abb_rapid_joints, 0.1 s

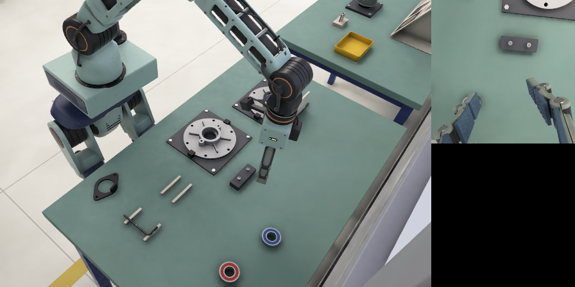R joints -11 39 -6 79 5 63 -19, 599 71 1033, -1 0 -100, -39 92 1, 74. Torso joints 410. Camera 837 -452 1769, -39 51 -77, 75 66 5
MoveAbsJ [-11.0,38.7,-6.3,79.1,4.8,63.2,-19.3], vmax, fine, tool0;
g_MoveTo 73.6;
Set_torso [409.7];

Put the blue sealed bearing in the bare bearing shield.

MoveAbsJ [-7.4,45.2,-5.7,70.9,4.3,64.2,-24.7], vmax, fine, tool0;
